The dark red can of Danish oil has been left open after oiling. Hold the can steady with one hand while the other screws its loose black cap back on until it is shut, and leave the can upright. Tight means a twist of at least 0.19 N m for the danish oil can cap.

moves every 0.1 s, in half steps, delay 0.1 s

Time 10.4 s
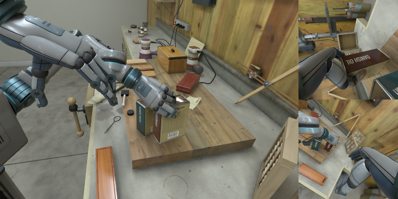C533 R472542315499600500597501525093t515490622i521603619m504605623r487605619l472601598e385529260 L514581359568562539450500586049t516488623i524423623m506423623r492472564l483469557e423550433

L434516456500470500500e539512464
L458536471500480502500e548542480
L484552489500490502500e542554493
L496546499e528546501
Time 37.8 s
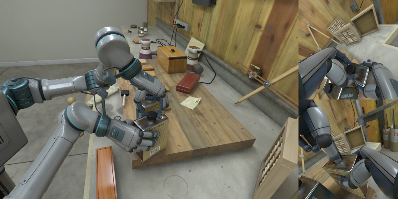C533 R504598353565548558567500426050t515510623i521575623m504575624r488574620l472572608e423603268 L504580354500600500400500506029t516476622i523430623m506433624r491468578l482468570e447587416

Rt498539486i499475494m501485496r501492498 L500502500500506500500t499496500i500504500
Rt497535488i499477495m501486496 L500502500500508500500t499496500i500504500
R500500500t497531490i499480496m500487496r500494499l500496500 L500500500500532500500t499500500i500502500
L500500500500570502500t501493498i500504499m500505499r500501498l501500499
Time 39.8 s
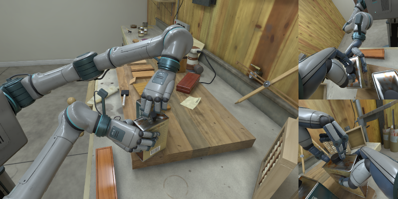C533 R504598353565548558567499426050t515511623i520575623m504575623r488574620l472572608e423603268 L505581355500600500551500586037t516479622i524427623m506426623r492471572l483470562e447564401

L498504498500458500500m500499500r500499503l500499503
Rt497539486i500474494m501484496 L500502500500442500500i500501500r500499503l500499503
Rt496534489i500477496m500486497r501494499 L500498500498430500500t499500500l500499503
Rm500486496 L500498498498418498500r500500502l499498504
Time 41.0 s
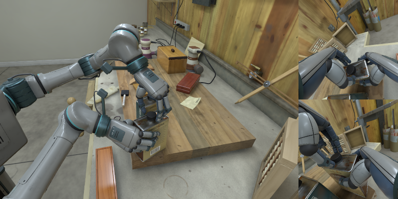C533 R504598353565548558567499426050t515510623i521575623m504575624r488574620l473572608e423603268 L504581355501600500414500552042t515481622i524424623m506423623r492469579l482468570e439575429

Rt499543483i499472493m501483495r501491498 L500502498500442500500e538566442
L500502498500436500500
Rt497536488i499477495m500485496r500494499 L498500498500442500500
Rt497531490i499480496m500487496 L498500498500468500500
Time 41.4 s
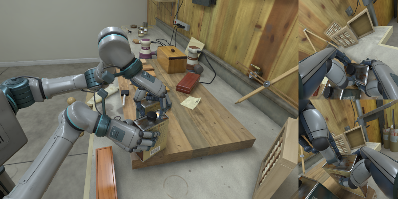C533 R504598353565548558567500426050t515511623i521575623m504575624r488574620l473572608e423602268 L504581355501600499400501505042t515481622i524424623m506423623r492469579l482468570e447587417

Rt497533489i499478496m500486496
Rt497537487i500476495m501485496
Rt498541485i500473494m501484495r501493499
Rt499543483i499472493m501483495 Lt500496500i500505500m500505500
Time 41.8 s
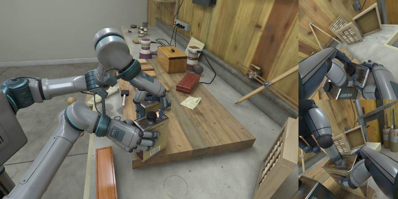C533 R504598353565548558567499426050t515511623i521576623m504575624r488574620l473572608e423602268 L504581354501600499400501500042t515481622i524424623m506423623r492469579l482468570e447587416

Rt498541485i499473494 L502500500502504500500
Rt497533489i499478496m500486496r500494499 L502500500502506500500t500496500i500505500m500506500
Rt497535488i499477495r500493499 L500500500500508500500t500496500i500505500m500506500
Rt497533489i499478495r500494499 L500500500500508502500i500505500m500506500
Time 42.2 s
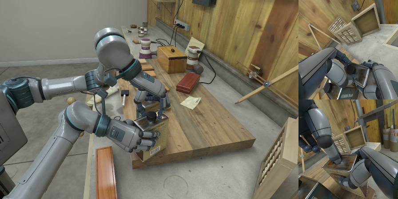C533 R504598353565548559567500426050t515511623i521576623m504575624r488574620l473572608e423602268 L505581354501600500400501504031t515476622i524430623m506430623r492469579l482468570e447588416

Rt498537487i500476495m501485496r501493499 L500500500500506502500t500496500i500505500m500506500
Rt499541485i500473494m501484495r501492499 L500500500500506500500t500496500i500505500m500506500
Rt499543483i499472493m501483495 L500502500500506500500t500498499i500502499m500502499
Rt498537487i499476495m500485496r500493499 L500502500500520500500t501486496i499507498m500507497r500500497l500500498
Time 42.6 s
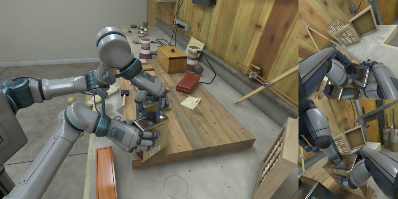C533 R504598353565548558567500426050t515511623i522575623m504575624r488574620l473572608e423602268 L505581355500600500400500509025t515475622i524434623m506434624r492469579l482468570e447588416

Rt497533489i499478496m500486496 L500502498500552500500t502475491i498512497m499512494r500501496l501501496
Rt498537487i499476495m500485496r500492498 L500502500500576502500t503471488i498515496m499515493r500501496
L500502502500586502500r500501496l502501496e493510517
Rt497533489i500478495m501486496r501493499 L500502500500582500500t502472489i498516496m500515494r500501496l502500496e492486523
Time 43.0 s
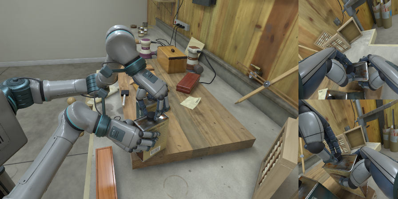C533 R504598353565548558567499426050t515511623i521576623m504575624r487574620l472572608e423602268 L505581355500600500413500549022t516472621i524435623m506436622r492470575l483469566e447593417

Rt498537487i500475495m501485496 L500500500498564500500r500501496l501500496e492480521
Rt499541485i499473494m501483495r501493499 L500500500498548502500r500501496l501501496e495478515
Rt497535488i499477495m501485496e500500500 L500502500500544502500r500501496l500501496e496474510
Rt497533489i499478495m501486496 L500502500500544500500t501472488r500501496e497470506
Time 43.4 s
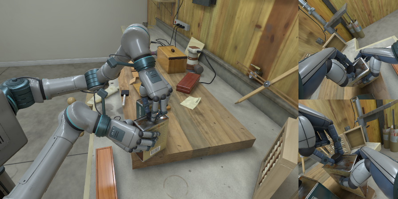C533 R504598353566548558567499426050t515511623i521575623m504575624r488574620l472572608e423603268 L505581354500600500448500585022t517473622i524435623m506436623r492471570l484470560e445587421

Rt498537487i500476495m500485496 L500502502500544500500r500501496l500500498e500470500
Rt499541485i499473494m500484495r500492498 L500500502500544502500m500513494r500501496l500499498e499474496
Rt499543484m500483495 L500500500500544502500
Ri499472493 L500500500500540500500t496473489i497517495r500500497
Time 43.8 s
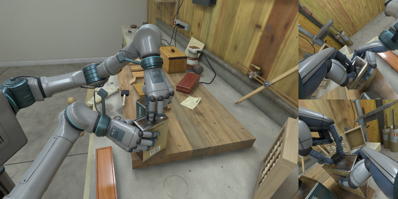C533 R504598353566548558567499425050t515511623i520575623m504575624r487574620l472572608e423603268 L505581354500600500479500598021t520472621i524434623m506437622r492472566l483469557e445581420

Rr501493499 L500500500500528500500
L498500502500518500500
L498500502500516500500t493473489r500499498
L500500502500516500500
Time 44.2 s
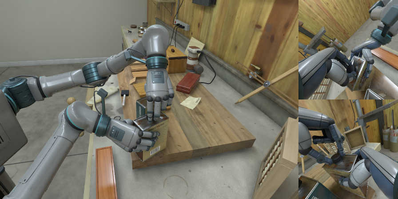C533 R503598353566548558566499425050t515510623i520575623m504575624r488574620l472572608e423603269 L505581354501600500495500600021t521472621i523434623m506437622r492472565l483469557e446579417

L500500500500516500500
L500500500500516500500t491473489m499512495
R500500500500500500500 L500500500500498500500
hold
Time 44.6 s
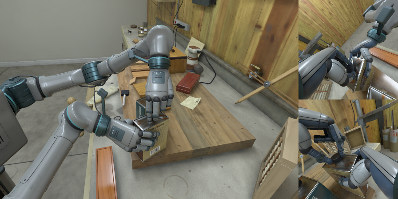C533 R504598353566548557566499425050t516511623i520575623m504575624r488574620l472572608e423603269 L505581354501600500501500600021t520472621i523434623m505437622r492472564l483469557e446578416

L500500502
Lt491474489m501513494
hold
Rt498536488i500478495m501486496r500494499 Lt495479492i499514497m500511496
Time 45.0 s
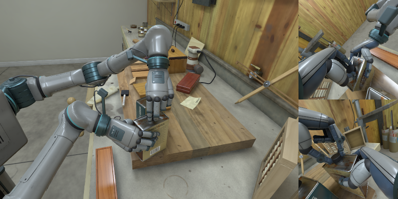C533 R504598353567548557566499425050t516511623i520575623m504575624r488574620l472572608e423603269 L505581354501600500499500600022t519472621i523434623m506436623r492472564l483469557e446578416

Rt499515498i500491499m500495499r500498500l500499500 L500500500500498500500t496491498i500505499m499504499
Rt500499500i500501500m500501500r500501500l500501500 L500500500500496500500t500501500i500499500m499499500r500501500
Rt500497500i500503500m500503500r500503500l500503500 L500500500500494500500t500503500i499497500m500497500r500500501
Rt500496499i500505500m500505500r500505500l501503500 L500500500500494500500t500504500i499495500m500495500r500500499
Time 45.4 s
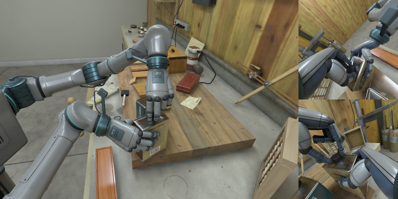C533 R504598353566548557566499425054t516508624i520578623m503577624r487576620l472573608e423603269 L505581354501600500496500600026t520474622i523432623m505434623r493472565l483469557e446579417

Rt500490498i500514499m500514499r500514499l501514497 L500500500500494500500t497515500i500485500m500483500r500500503l500500502
Rt499485497i500518498m500518499r500519499l500518495 L500500500500492500500t497525500i501476499m500473500r499498509l499500509
Rt499489497i500512498m500513499 L500500500500492500500t497523500i501477498m501474500l499500506
Rl499508497 L500498500500492498500t498514500r499499505l499499509
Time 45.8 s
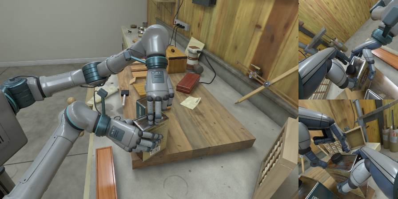C533 R503598353566548558566499425085t515494621i521595622m503594623r487594619l473591604e423603269 L505581354501600500490500600072t517496622i523409622m505409624r492470572l482469563e446580418

Rt499500500r500502500l500504498 L498498500501492492500r499498505l500498507
R498498498t500503500 L496500497504492487500t499502500
R489494492t500504501m501500500 L493502495507490481500
R480490485t500505501 L493502495510486477500
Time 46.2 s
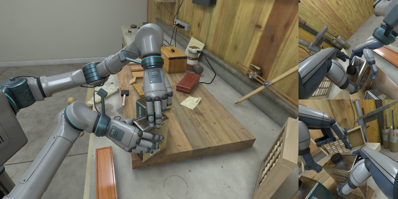C533 R503598352566548558566499425085t515495620i521595621m503595623r487596619l472594602e423603268 L505581354508600503484499599083t515502622i524403621m506403623r491469578l482468569e445581420

R467484470 L491500494510486475500l500500501
R454478460t500503501e484508463 L491500494510486475500
R447472444500504500500e477532466 L491502492510486475500
R443470430500508500500e473536465 L493502493510486475500
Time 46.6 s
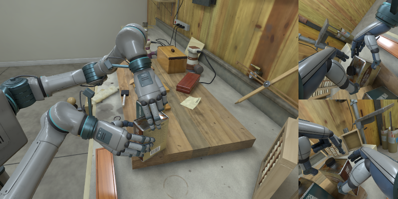C533 R495593345566548558566499425081t515500622i521595621m504595623r487596619l473595602e420603262 L503581353525596512473495596084t515502622i524403621m506403623r491468578l481468570e443582424

R449470418500514500500e474524461 L493502493511486473500
R458472414500520502500e478530476 L493502495510486475500
R464476411500524502500e478552498 L491502494510486475500
R468478415500524500500e480562513 L493502495509486473500
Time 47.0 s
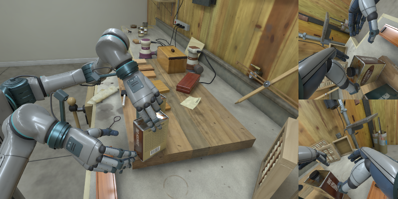C533 R484586324574548548555499417080t514500622i521595621m504595623r487596619l473595602e414614255 L502581352543587524460494591084t515502622i524403621m506403623r491468578l481468570e441583428

R473482433500520500500e485550518 L493504495510486475500
R482488452500514502500e491534517 L493504495510486475500
R492494474e496518512 L493504493510486475500
R497498491500504500500 L495504493510486475500
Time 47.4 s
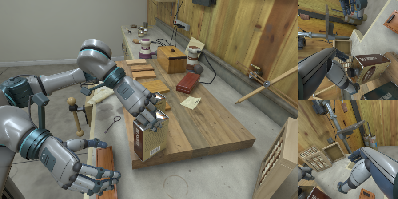C533 R480583313578548541547499412080t514500622i521595621m504595623r487596619l473595602e411621257 L501581352554577534450496587084t515502622i524403621m506403623r491468578l481468570e441582429

L495506495510486475500
L495514495510488475500
L500528498507492483500
L506540503503496492500
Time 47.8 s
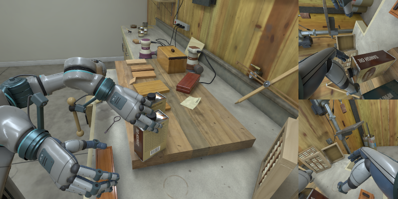C533 R479583313578548540545499411080t514500622i521595621m504595623r487596619l473595602e411622258 L501584351563563546441500581084t515502622i524403621m506403623r491468578l481468570e441582429

L507544507
L507538507
L504522503
R500500500
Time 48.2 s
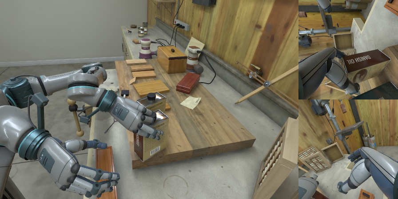C533 R480583313578548540545499411080t514500622i521595621m504595623r487596619l473595602e411622258 L502592352563562547440500580084t515502622i524403621m506403623r491468578l481468570e440585430

hold
L500500500t500496500i500504501m500503500
Lt500495500i500505501m500504500
hold
Lt500496500i500504501m500504500
